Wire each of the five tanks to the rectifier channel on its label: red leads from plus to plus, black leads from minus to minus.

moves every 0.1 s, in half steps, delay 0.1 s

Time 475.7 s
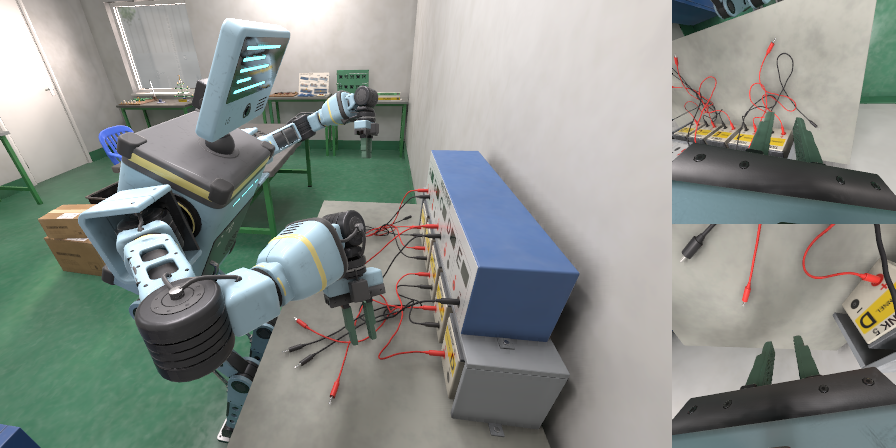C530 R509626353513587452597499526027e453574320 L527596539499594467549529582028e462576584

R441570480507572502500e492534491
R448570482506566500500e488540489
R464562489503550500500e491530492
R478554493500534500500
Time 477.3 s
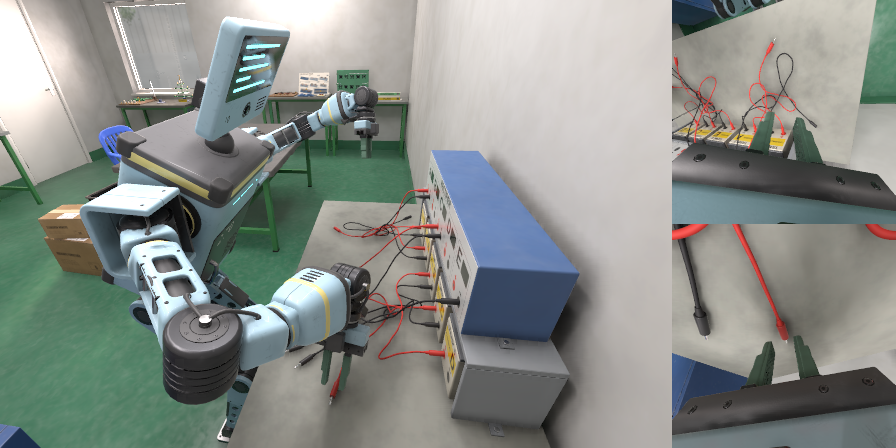C530 R495655349483586452594500467027e454587320 L527596539499594467549529582028e462576584

R501524502
hold
hold
R500502500500500500472
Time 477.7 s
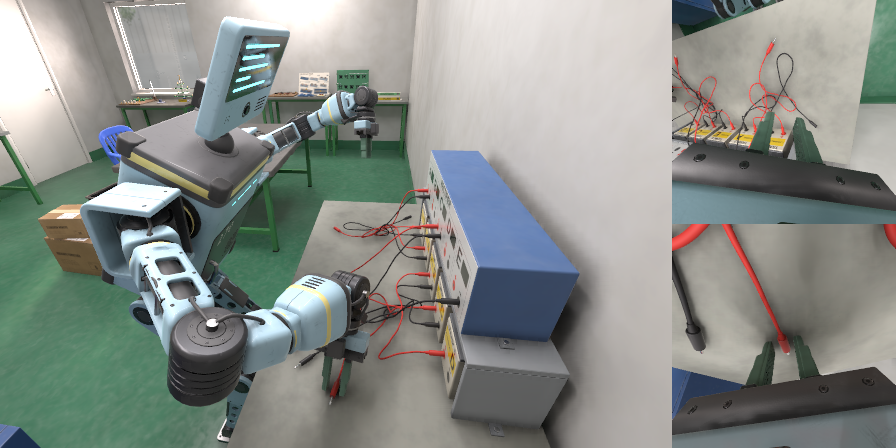C530 R495659349483586451594500467027e454589321 L527596539499594467549529582028e462576584

hold
hold
hold
hold
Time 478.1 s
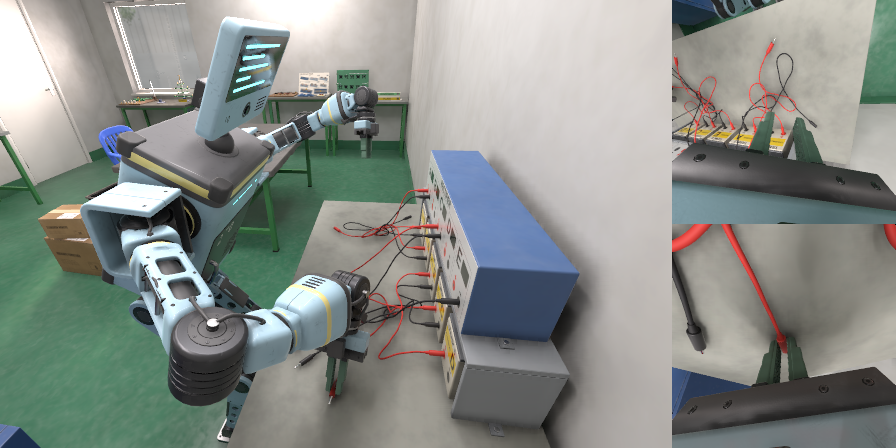C530 R495659349483586451594500467010e455589321 L527596539499594467549529582028e462576584

hold
R503474500502492499500e495482494
R505442503502482499500e492464491
R513414512502464499500e494452492
R523402520502446499500
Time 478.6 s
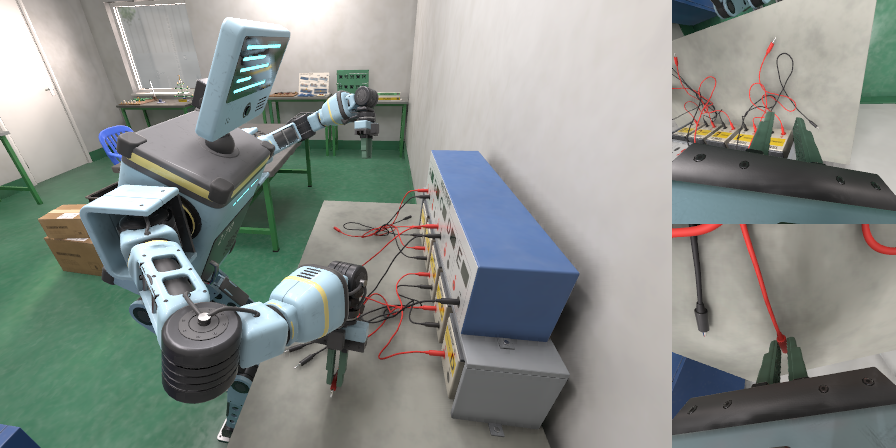C530 R496650349489586451597500477010e454585320 L527596539499594467549529582028e462576584

R528402526500434500500
R532410531498430501500
R533416535497428500500
R532416538497428500500e489454499
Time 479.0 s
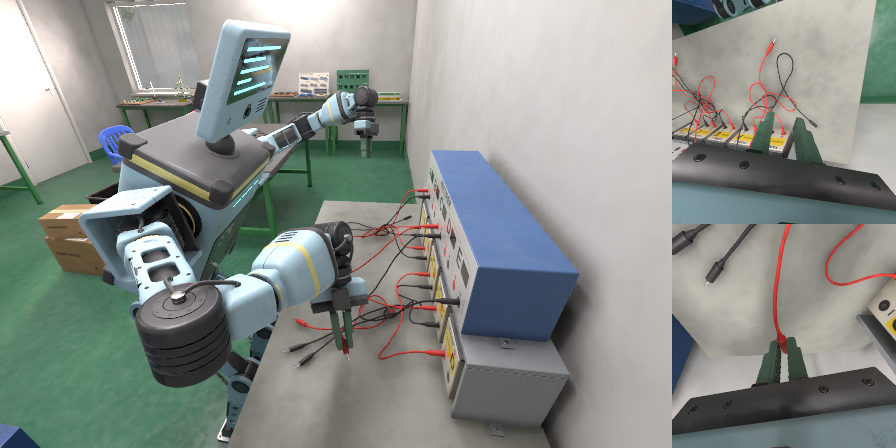C530 R502629356514586451596500527010e452576319 L527596539499594467549529582028e463577584

R531416536497428500500
R531418536500428500500
R534422540500428500500
R544426542500428500500
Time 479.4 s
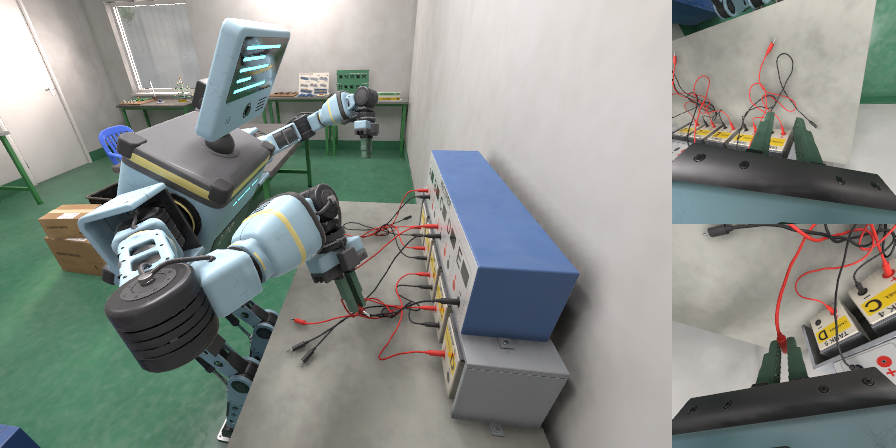C530 R509611364538586466567500574010e448567318 L527596539499594467549529582028e462576584

R573452543500434500500e509484511
R603484541500444500500e532496522
R612518536500456500500e547512531
R606540525499466498500e546524529
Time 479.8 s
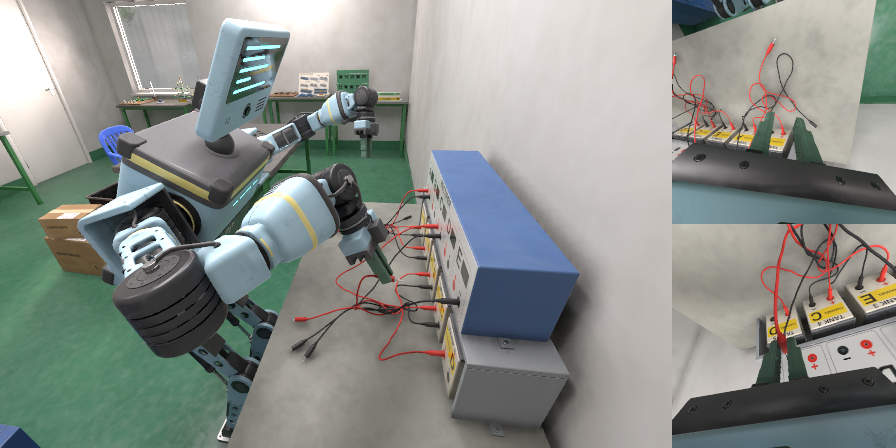C530 R527603373549586486527500596010e451564321 L527596539499594467549529582028e462576584

R580538511499480498500e538524526
R554522501502490499500e524510519
R531510500e511502509
R514504498e508504506
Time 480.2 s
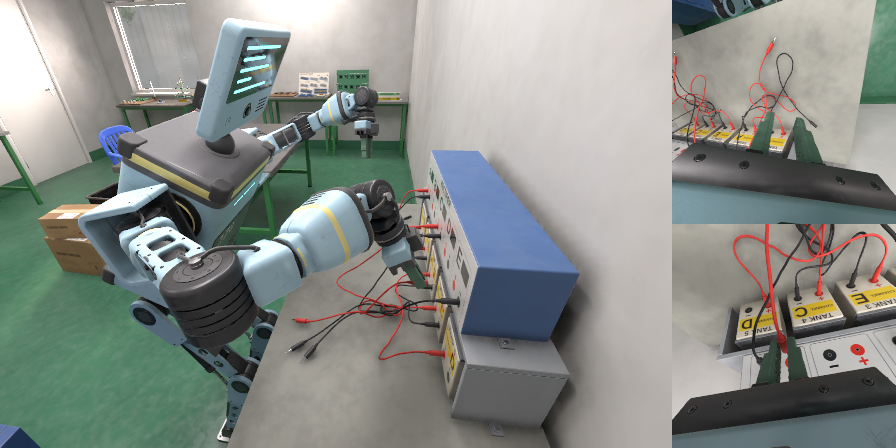C530 R543609375551586494513499599010e459568326 L527596539499594467549529582028e462576584

R504502499
R503500500
hold
hold
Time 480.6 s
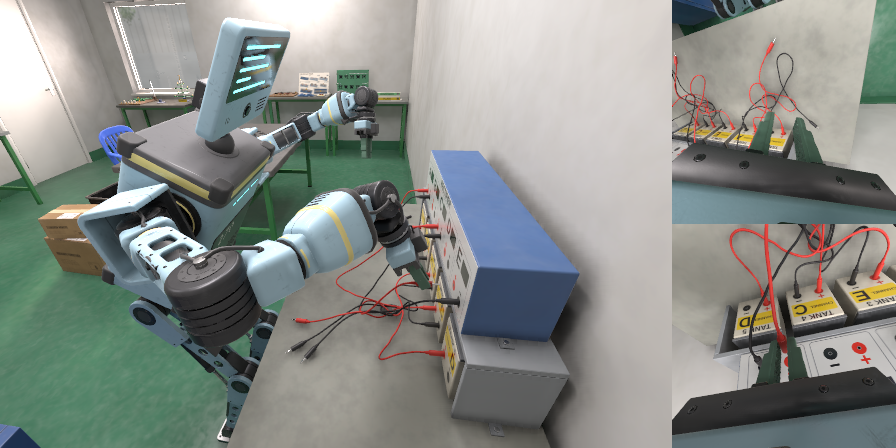C530 R545609375551586493513499599010e460568327 L527596539499594467549529582028e462576584

hold
R516502497499500498500
R535502494497500497500
R536502496
R527500498
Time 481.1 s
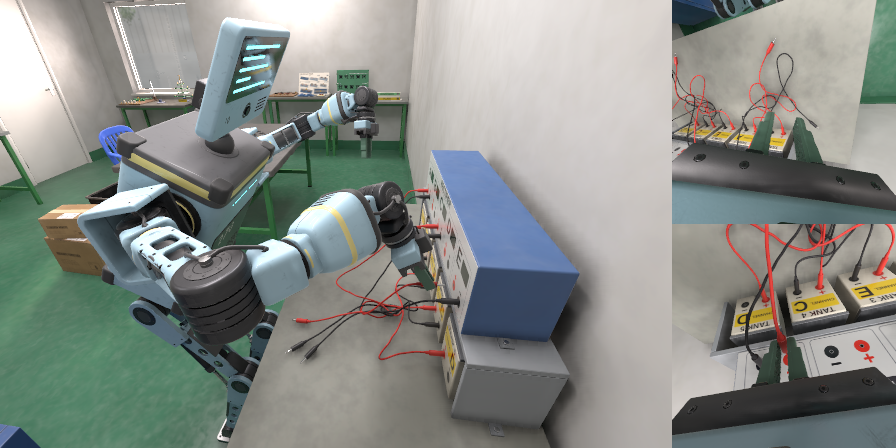C530 R548609375552585493513500599010e462569329 L527596539499594467549529582028e462576584

R523498496
R523498496500502497500
R532498494
R543500492
